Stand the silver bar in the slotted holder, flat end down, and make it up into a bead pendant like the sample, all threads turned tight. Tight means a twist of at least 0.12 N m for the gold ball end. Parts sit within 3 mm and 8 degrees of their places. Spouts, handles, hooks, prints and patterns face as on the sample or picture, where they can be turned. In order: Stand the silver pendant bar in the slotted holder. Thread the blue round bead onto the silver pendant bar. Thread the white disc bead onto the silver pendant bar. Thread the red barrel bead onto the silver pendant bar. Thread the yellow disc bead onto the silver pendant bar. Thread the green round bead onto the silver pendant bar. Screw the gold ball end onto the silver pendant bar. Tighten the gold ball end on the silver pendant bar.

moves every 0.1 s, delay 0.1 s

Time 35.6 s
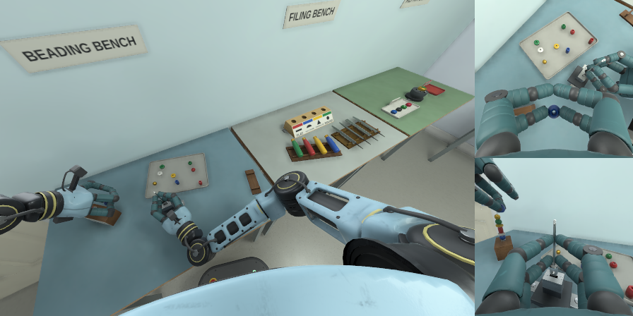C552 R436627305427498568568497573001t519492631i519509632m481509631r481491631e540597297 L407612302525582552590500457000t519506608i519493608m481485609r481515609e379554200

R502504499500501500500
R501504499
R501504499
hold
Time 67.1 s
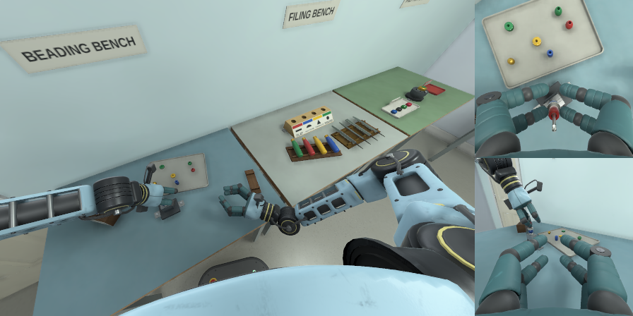C552 R490628309407500537537501593019t519483632i519517631m481517631r481483631e597577299 L435632312506591542599500485014t519515609i519485609m481484610r481516609e377550246

hold
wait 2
L500490499
L501480499
L501463499
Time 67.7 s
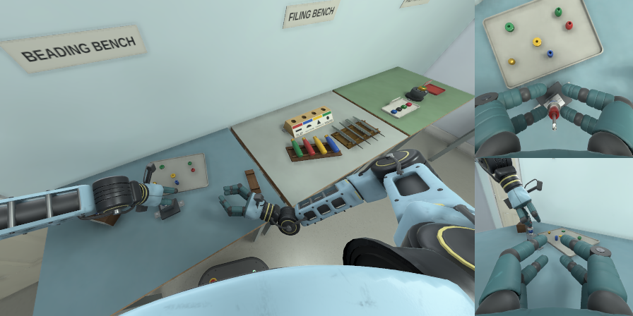C552 R490628309407500537537501593019t519483632i519517631m481517631r481483631e597577299 L435630312506591542599500485018t519517609i519483609m481484609r481517609e377550246

L500455502500501500500
L498470518499502500500
L495495536498503501500e510491527
L493518551e517496543
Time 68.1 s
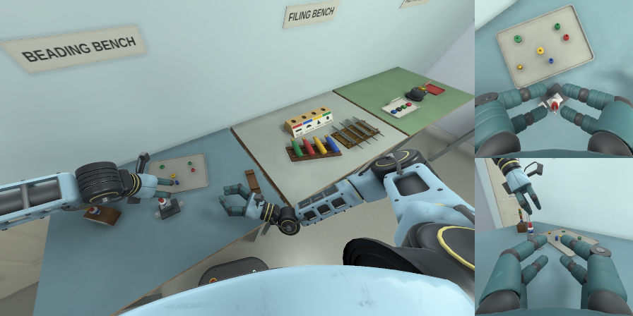C552 R490628309407500537537500593019t519483632i519517631m481517631r481483631e597577300 L435620315507591541599500484018t519517609i519483609m481484609r481517609e376546244

L492530558498503501500
L492535560498503500500
L492537559
L493537555499502500500
